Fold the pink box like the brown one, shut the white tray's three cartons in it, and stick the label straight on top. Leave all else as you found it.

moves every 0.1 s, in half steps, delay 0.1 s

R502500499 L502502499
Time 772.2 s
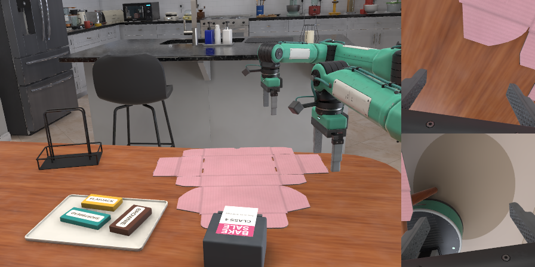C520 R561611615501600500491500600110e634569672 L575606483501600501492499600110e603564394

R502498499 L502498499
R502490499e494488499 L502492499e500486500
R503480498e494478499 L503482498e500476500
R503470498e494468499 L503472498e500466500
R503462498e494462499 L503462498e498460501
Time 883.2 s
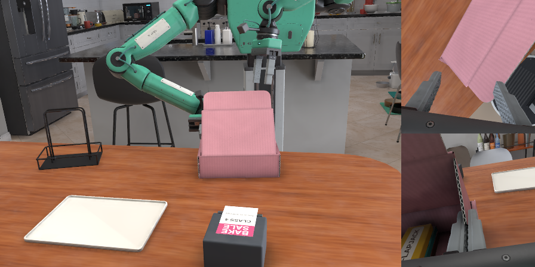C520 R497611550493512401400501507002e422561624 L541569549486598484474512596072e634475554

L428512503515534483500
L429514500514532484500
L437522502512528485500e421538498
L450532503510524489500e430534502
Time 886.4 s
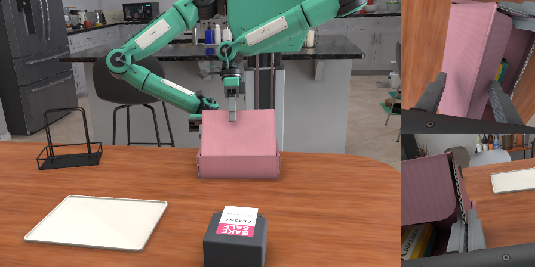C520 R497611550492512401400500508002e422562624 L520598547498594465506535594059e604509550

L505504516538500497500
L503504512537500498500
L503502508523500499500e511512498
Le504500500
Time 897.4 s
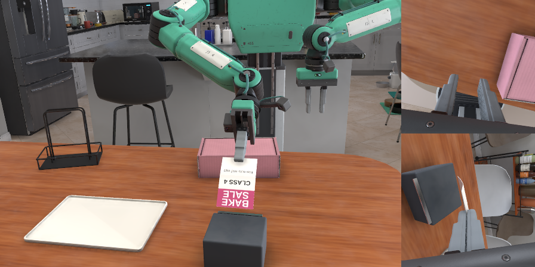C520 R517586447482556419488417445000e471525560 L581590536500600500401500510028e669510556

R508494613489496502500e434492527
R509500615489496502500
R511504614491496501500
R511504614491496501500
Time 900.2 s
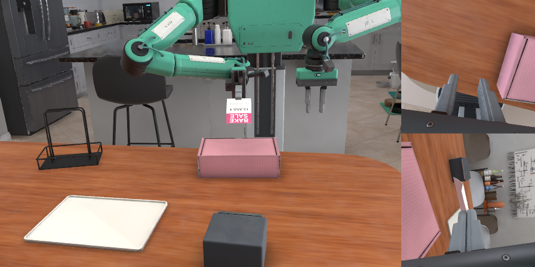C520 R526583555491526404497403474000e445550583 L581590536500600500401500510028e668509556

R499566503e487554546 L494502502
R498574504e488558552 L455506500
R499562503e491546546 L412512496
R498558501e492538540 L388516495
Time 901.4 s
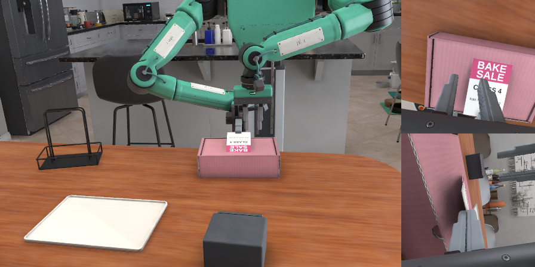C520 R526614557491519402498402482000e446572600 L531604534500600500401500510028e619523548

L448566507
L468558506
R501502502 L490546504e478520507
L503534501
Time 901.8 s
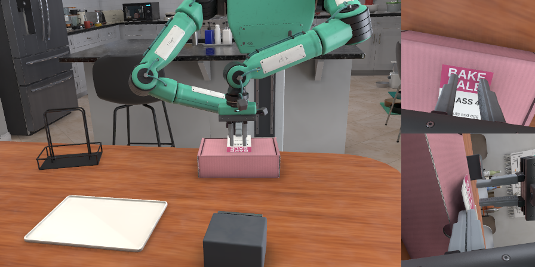C520 R526615557491518402498402483000e446573601 L523615535500600500401500510028e610530551

L503528501
L501518502
hold
hold
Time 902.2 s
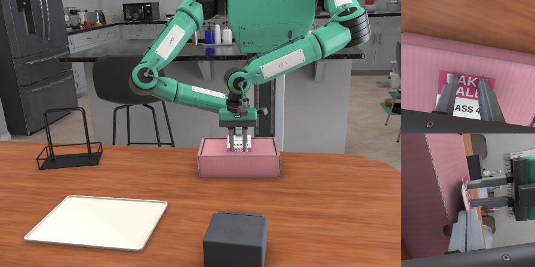C520 R526615557491517402498402483000e446573601 L523618535500600500401500510027e609531551

R501498502500500500508
R501494502
R500494504
R501498509
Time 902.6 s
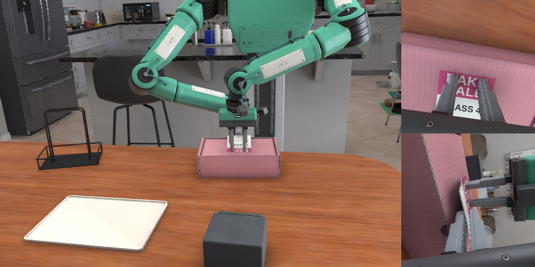C520 R526614557491518402498402483006e445573601 L523618535500600499401500510027e609531551

R502500518e494508516
R503500527e491518531
R504498536e494520532
R501492539e490516537 L501508502
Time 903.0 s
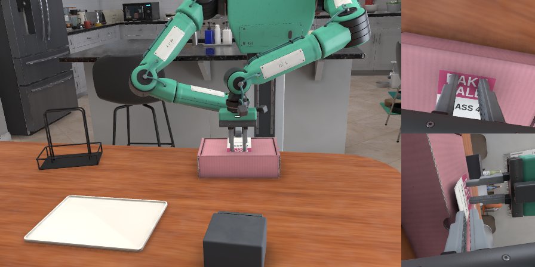C520 R527613561491518402498402482006e445575604 L523618535500600499401500510027e609531551

R478470540e466498543 L501496502
R450448537 L503484508
R426440528 L503480538
R413444520 L508488566
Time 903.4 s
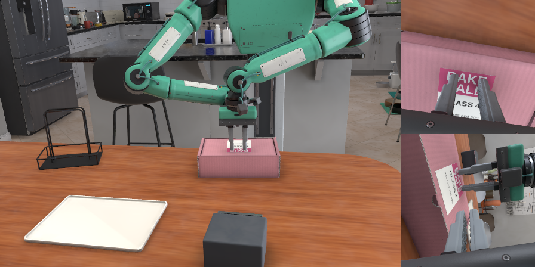C520 R520606569491518402498402482006e438575613 L523616536500600500401500510028e610531551

R405454510e412408544 L508512554e506496498
R401462504498500501540e415398549 L505528523
R398468496498500501540e420392557 L502512503
R397474494500500500531e430390568 L503486505
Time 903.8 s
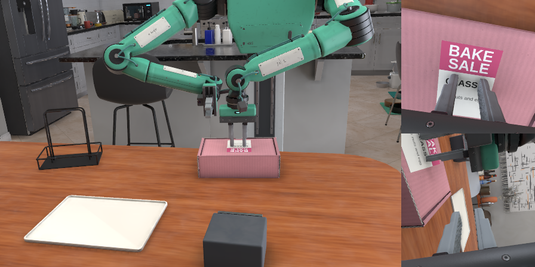C520 R499596570491518402498402483030e420557622 L524618545500600500401500510028e611530550

R393476492e439388579 L506480536
R402480491e453398575 L508490568
R437488495 L508514557
R477498498 L504532521
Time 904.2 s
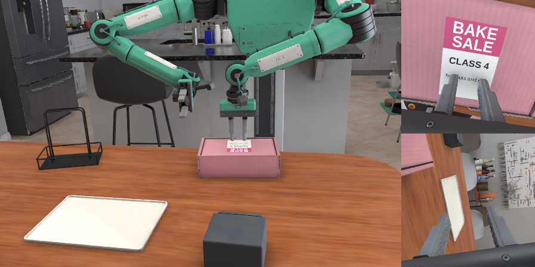C520 R478592568491518402498402482050e407535637 L525615553500600500401500511028e612529550

L503528501
L502508499
L503476501
L506444501500500500532
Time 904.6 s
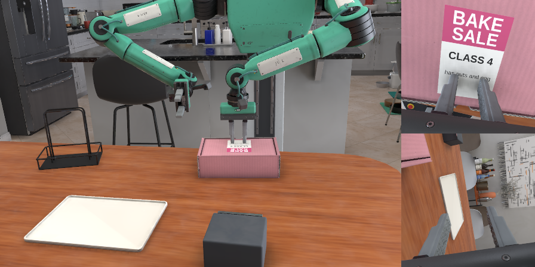C520 R477592568491518402498402482050e406532639 L525618554500600500401500510028e612531550

L521422503
L542422507e544442487
L566426510e565436487
L583434511
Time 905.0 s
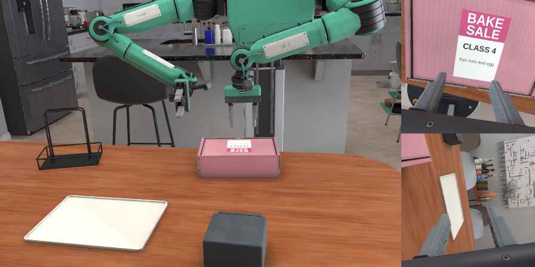C520 R477592568491518402498402482050e406533639 L530603555499600500401500510060e618523548

L591438513
L591438513
L591436513
L586442512e584452513
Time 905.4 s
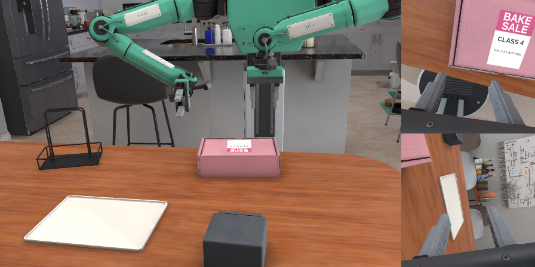C520 R477592568491518402498402482050e406533639 L551587557499600500401499510060e641510548

L553464509
L522488505
hold
hold
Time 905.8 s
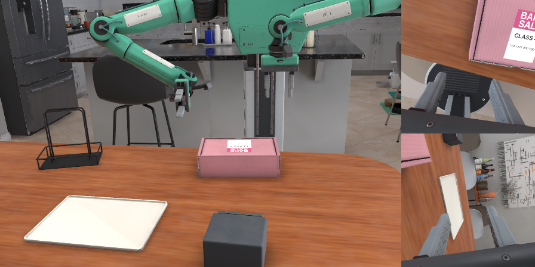C520 R477591568491518402498402482050e406533640 L558582558499600500401499511060e648506549

hold
hold
R504500502 L504502502
R506500501 L506502501
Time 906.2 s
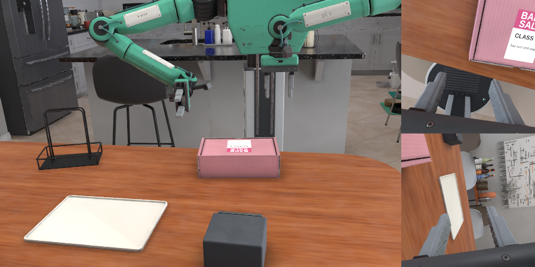C520 R477592568491518402498402482050e406533640 L558583558500600500401500510060e648506549

hold
hold
R501500502
hold
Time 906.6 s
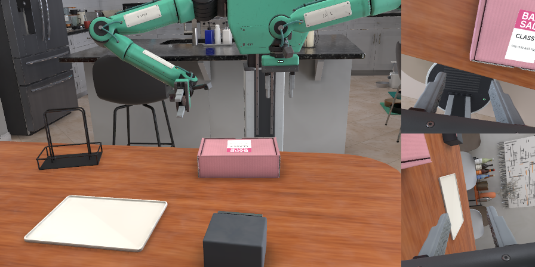C520 R477591568491518402498402482050e406533639 L559583558500600500401500510060e649506549

hold
hold
hold
hold
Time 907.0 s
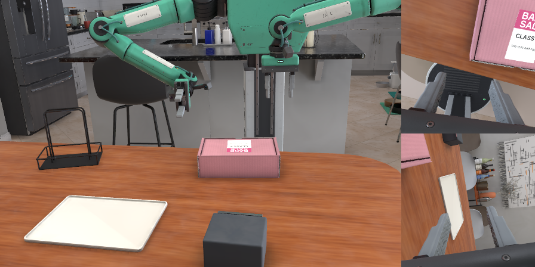C520 R477591568491518402498402482050e406533639 L559583558500600500401500510060e649506549

hold
hold
hold
hold
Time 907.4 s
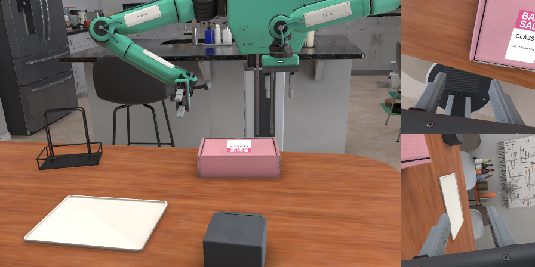C520 R477591568491518402498402482050e406533639 L559583558500600500401500510060e649506549

done
